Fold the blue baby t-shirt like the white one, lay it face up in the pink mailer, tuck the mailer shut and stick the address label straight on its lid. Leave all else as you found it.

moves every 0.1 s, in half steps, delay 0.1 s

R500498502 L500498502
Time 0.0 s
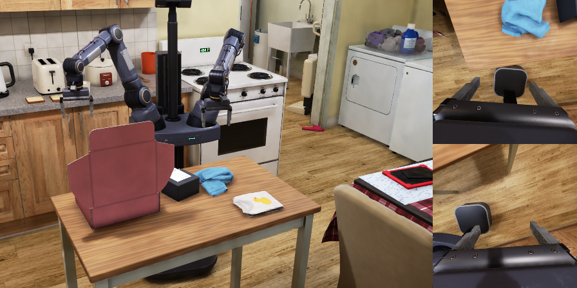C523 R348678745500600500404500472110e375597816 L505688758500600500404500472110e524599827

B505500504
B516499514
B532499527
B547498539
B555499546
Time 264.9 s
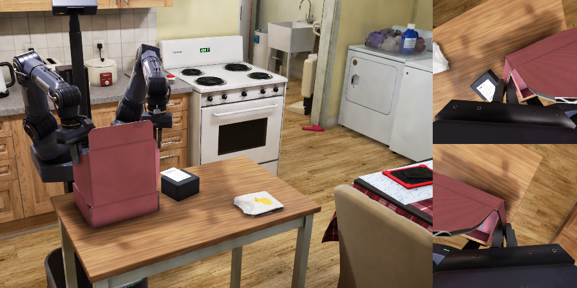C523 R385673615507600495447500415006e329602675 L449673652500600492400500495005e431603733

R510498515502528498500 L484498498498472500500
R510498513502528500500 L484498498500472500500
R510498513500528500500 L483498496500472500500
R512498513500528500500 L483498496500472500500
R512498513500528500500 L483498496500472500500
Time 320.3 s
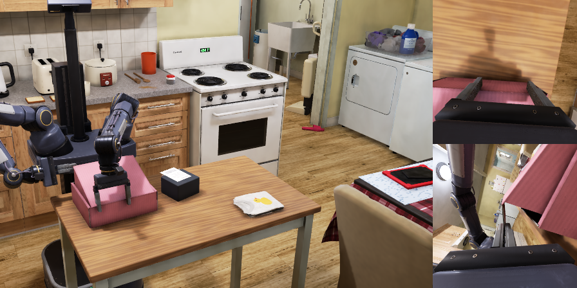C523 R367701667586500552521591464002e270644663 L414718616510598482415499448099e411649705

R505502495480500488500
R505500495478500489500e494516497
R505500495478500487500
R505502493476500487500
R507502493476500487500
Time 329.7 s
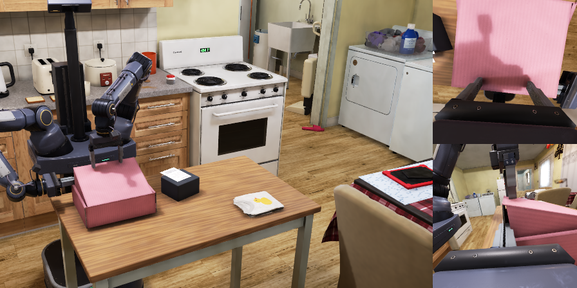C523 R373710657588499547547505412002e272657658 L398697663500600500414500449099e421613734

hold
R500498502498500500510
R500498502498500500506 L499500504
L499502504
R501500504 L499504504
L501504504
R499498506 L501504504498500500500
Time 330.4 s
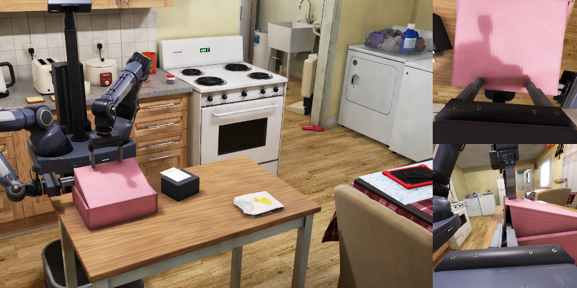C523 R373711657588499547547504412007e272657658 L398697663500600500414500449099e421613734

hold
hold
L500502502500500500500
R496496501
R490496497
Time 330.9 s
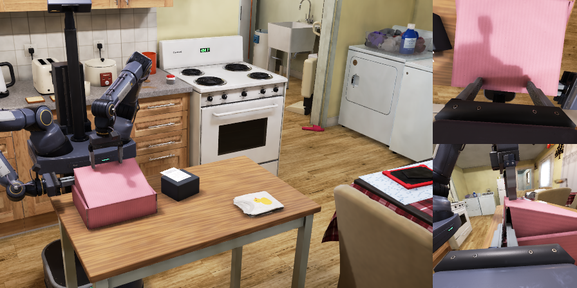C523 R372711657588500547547504412007e272657658 L398698664500600500414500449099e421613734

R481496492
R477496491
R474496487
R472496484 L503500504
R470496484
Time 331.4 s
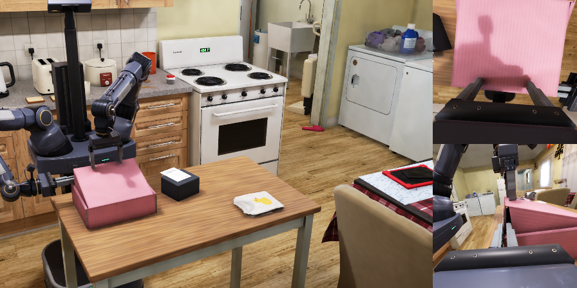C523 R368710655588499547547504412007e270655659 L398698663500600500414500449099e421613734

R474494487
R485494494
hold
hold
hold
hold
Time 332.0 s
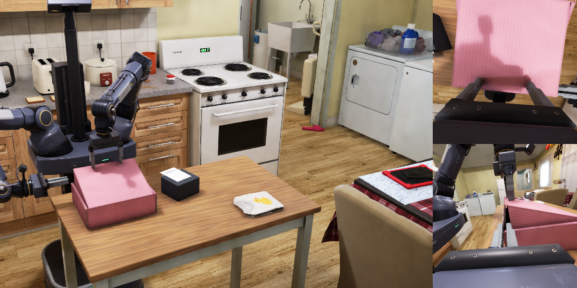C523 R362709652588500547547504412007e268654660 L398698664500600500414500449099e421613734

hold
L499504504
L499510504
L499514506
L499512504
L499510504
L499512504
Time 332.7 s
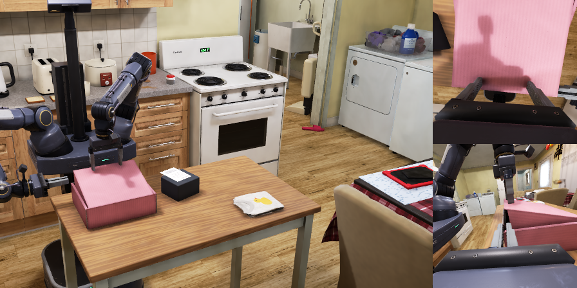C523 R362709652588499547547504412007e268654660 L398701664500600500414501449099e421613733

L499512506
L499512506
L501510504
L501512504
L501512504
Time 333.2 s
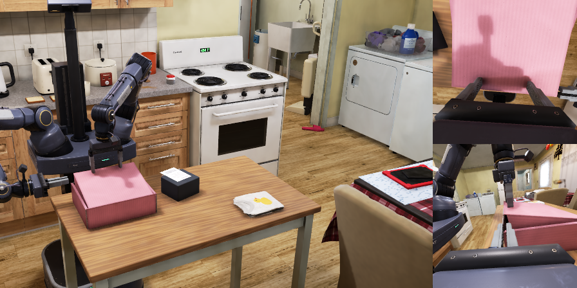C523 R362709652588499547547504412007e268654660 L397704665500600500414500449099e421614733

L499512504
L501510504
L501512504
L501512504
L499512504
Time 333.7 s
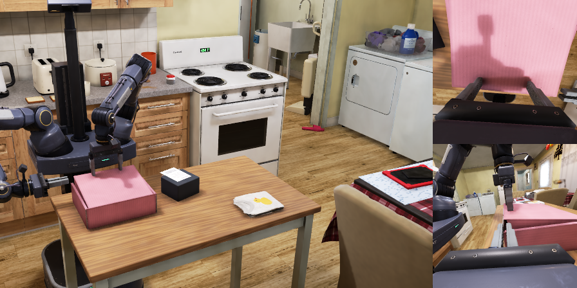C523 R362709652588499547547504412007e268654660 L397707665500600500414500449099e421614732

L499510504
L501512504
L501512504
L501512504
L501512504
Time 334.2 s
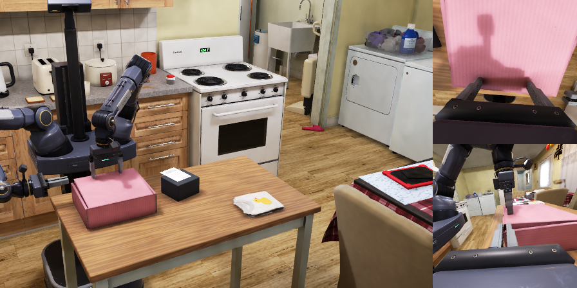C523 R362709652588499547547504412007e268654660 L397710665500600500414500449099e422615731

L501510504
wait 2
L500498502
hold
L500500502
L500502502
L500504502
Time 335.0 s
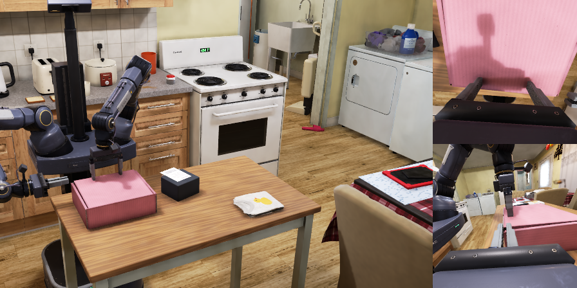C523 R362709652588500547547504412007e268654660 L397712665500600500414500449099e421616730

L500506502
L500506502
L501506504
L501506504
L501506504
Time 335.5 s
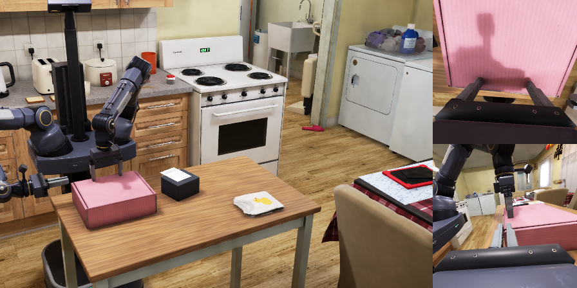C523 R362709652588499547547504412007e268654660 L397713665500600500414500449099e421616730

L500506502
L500506502
L500506502
L500504502
L503504504
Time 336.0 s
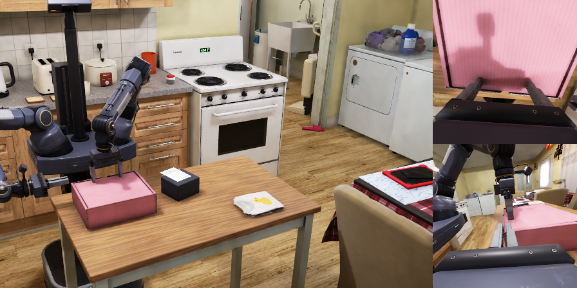C523 R362709652588500547547504412007e268654660 L397715665500600500414500449099e421617729

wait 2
L503488504
L505470505
L504460503
R501498504 L505464505500502498496
L509472507499506492500
